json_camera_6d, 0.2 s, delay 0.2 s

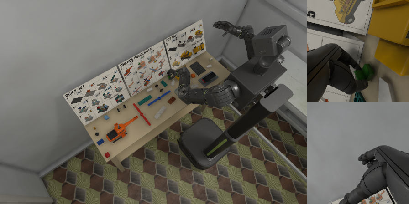R 424 -466 1232, -89 39 -23, -44 -86 24, 81, tips 13 -10 103, 18 89 104, 3 89 105, -11 90 102, -24 88 86. L 136 -216 1678, -49 55 68, 35 83 -42, 10, tips 12 -23 104, 13 -54 105, 5 -37 58, -8 -34 52, -17 -33 47. Base. Camera 1404, 2 -46 -89
{"right": {"position": [0.424, -0.466, 1.232], "rotation": [0.100, -0.318, -0.943, -0.441, -0.864, 0.244], "gripper": 0.081, "thumb": [0.013, -0.010, 0.103], "index": [0.018, 0.089, 0.104], "middle": [0.003, 0.089, 0.105], "ring": [-0.011, 0.090, 0.102], "little": [-0.024, 0.088, 0.086]}, "left": {"position": [0.136, -0.216, 1.678], "rotation": [0.797, -0.031, 0.603, 0.353, 0.834, -0.425], "gripper": 0.010, "thumb": [0.012, -0.023, 0.104], "index": [0.013, -0.054, 0.105], "middle": [0.005, -0.037, 0.058], "ring": [-0.008, -0.034, 0.052], "little": [-0.017, -0.033, 0.047]}, "base": [0.000, 0.000, 0.000]}

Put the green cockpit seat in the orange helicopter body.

{"right": {"position": [0.424, -0.466, 1.232], "rotation": [0.100, -0.317, -0.943, -0.441, -0.864, 0.244], "gripper": 0.081, "thumb": [0.013, -0.010, 0.103], "index": [0.018, 0.089, 0.104], "middle": [0.003, 0.089, 0.105], "ring": [-0.011, 0.090, 0.102], "little": [-0.024, 0.088, 0.086]}, "left": {"position": [0.137, -0.219, 1.671], "rotation": [0.797, -0.031, 0.603, 0.353, 0.834, -0.425], "gripper": 0.000, "thumb": [0.014, -0.038, 0.100], "index": [0.015, -0.040, 0.100], "middle": [0.005, -0.037, 0.054], "ring": [-0.008, -0.033, 0.049], "little": [-0.017, -0.033, 0.044]}, "base": [0.000, 0.000, 0.000]}
